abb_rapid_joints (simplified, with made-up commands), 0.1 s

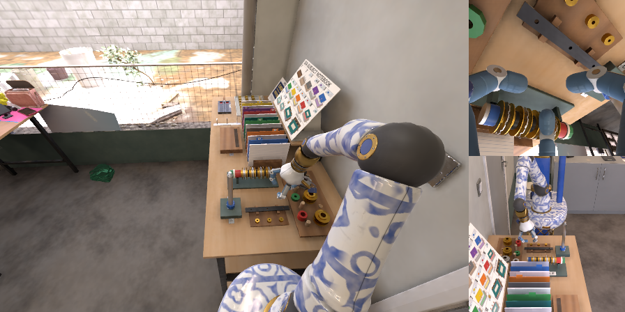R joints 38 27 25 110 7 46 -120, 487 -63 110, 7 27 -96, -17 95 26, 43, tips 0 -30 132, 26 15 132, -25 15 132. Torso joints 504. Base. Camera 23 147 735, 73 -4 -68, -5 -100 0
MoveAbsJ [38.2,27.0,25.1,109.9,7.2,45.8,-119.9], v10, fine, tool0;
g_MoveTo 43.2;
Set_thumb [0.0,-29.8,132.3];
Set_index [25.7,14.8,132.4];
Set_middle [-25.4,14.9,132.3];
Set_torso [504.3];
Set_base [0.0,0.0,0.0];

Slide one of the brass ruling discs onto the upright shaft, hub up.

MoveAbsJ [37.1,28.3,20.2,105.5,1.3,47.9,-116.4], v300, fine, tool0;
g_MoveTo 43.4;
Set_thumb [0.0,-29.1,131.8];
Set_index [25.4,14.4,132.3];
Set_middle [-24.9,14.9,132.2];
